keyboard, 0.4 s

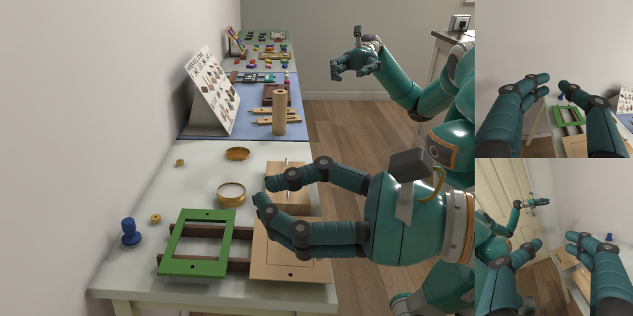R 264 230 834, -45 7 -89, -88 14 46, 36, tips 0 -27 145, 12 26 146, -12 26 146. L 32 204 291, -91 7 41, 37 -32 87, 13, tips 0 16 146, 12 -15 147, -12 -15 147. Base. Camera 563, -1 48 88, 100 3 0

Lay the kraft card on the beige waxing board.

B -23 -26 -1.2
